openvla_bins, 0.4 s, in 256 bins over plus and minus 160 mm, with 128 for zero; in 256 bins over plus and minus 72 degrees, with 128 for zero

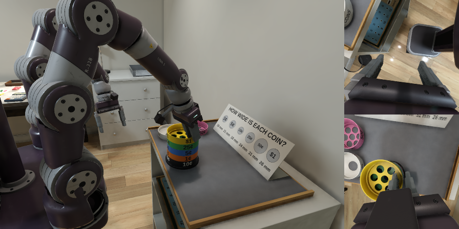R 74 73 703, 30 77 56, 59 31 -75, 22. L -269 55 918, 22 97 14, -82 26 -51, 94. Camera 486, 1 -92 -40

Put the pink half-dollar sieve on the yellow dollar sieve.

137 94 143 129 125 125 59 128 128 128 128 128 128 255
